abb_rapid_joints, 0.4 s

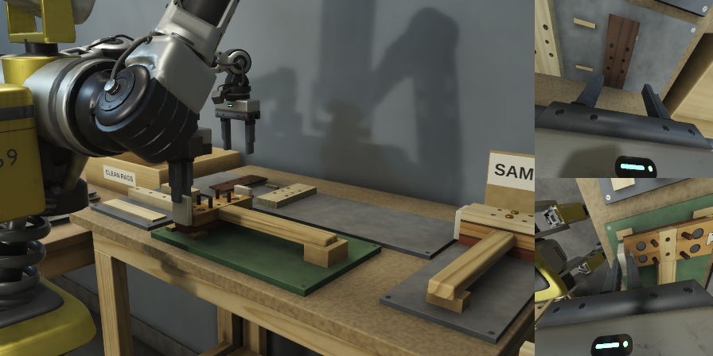R joints 141 -2 -128 121 138 -41 172, 270 3 949, -4 0 -100, 100 -2 -4, 11. L joints 100 19 -106 48 -74 87 -151, 598 182 964, 0 0 -100, -1 100 0, 67. Torso joints 387. Base. Camera -303 -725 1220, 72 65 -26, 67 -75 -1
T_ROB_R: MoveAbsJ [141.4,-2.3,-127.7,121.3,137.7,-41.5,172.2], vmax, fine, tool0;
T_ROB_R: g_MoveTo 10.7;
T_ROB_L: MoveAbsJ [99.7,18.8,-105.9,48.4,-74.5,86.8,-151.4], vmax, fine, tool0;
T_ROB_L: g_MoveTo 67.4;
Set_torso [387.1];
Set_base [0.0,0.0,0.0];

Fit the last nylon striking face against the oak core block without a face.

T_ROB_R: MoveAbsJ [141.3,-2.9,-127.9,121.5,137.4,-40.7,172.7], vmax, fine, tool0;
T_ROB_R: g_MoveTo 0.0;
Set_base [-0.1,0.0,0.0];
